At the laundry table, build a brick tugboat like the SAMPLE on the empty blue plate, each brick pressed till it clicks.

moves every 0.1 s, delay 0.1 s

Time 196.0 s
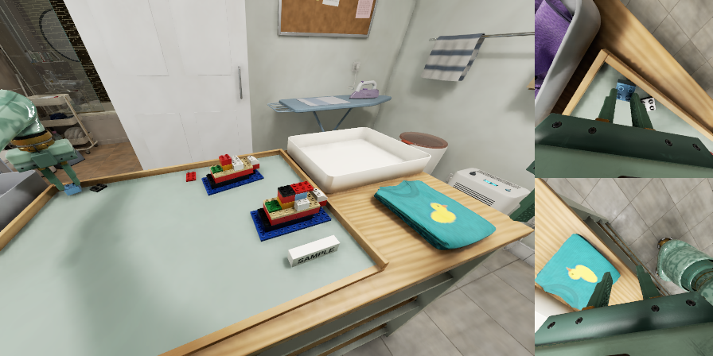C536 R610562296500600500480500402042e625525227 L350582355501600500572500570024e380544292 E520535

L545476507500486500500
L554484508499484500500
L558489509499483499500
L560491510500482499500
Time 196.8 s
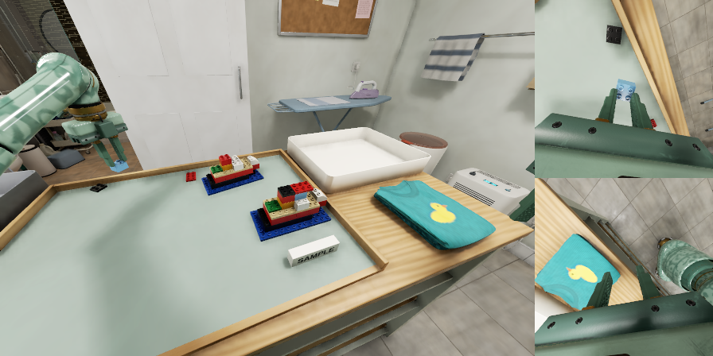C536 R610562296500600500480500402042e625525228 L392567363500600501534500594024e384540296 E520535

L559491510500483500500
L558491509500483500500
L558491509500483499500
L558491509500483499500
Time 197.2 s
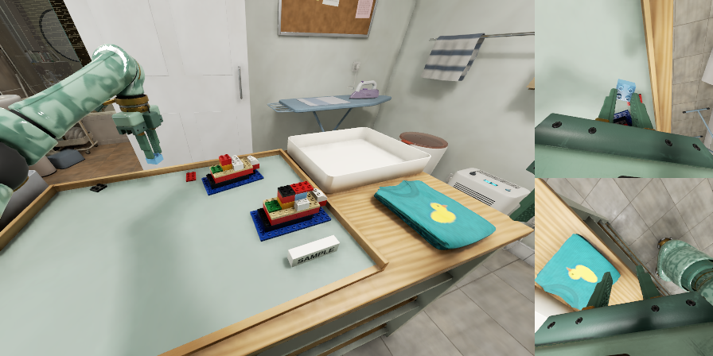C536 R610562296500600500480500402042e625525227 L418563367500600500509500600024e394535305 E520535

L558491509501483500500
L557490509501483500500
L557490509500483499500
L558491510500483499500
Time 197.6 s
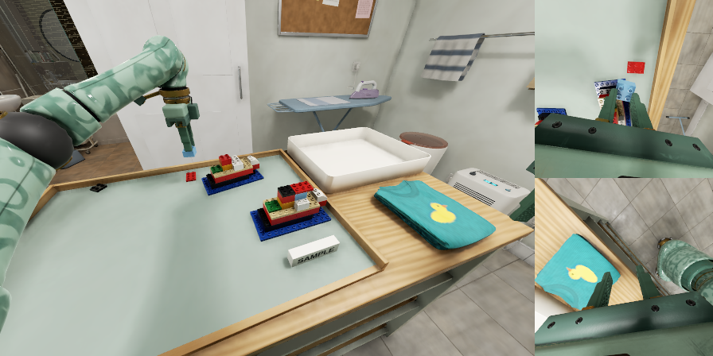C536 R610562296500600500480500402042e625525227 L444559372500600500482500598024e410529313 E520535

L556492510501484500500
L549498508501485500500
L539505506501487500500
L521508503
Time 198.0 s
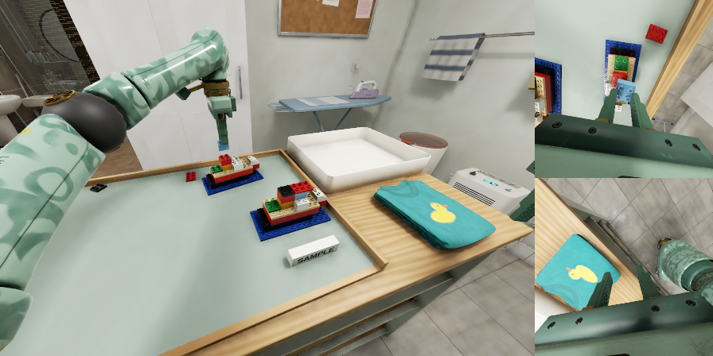C536 R610562296500600500480500402042e625525227 L468557376500600500458500591024e432524318 E520535

L506507501500498499500
L499504500
L499502499
L500501499
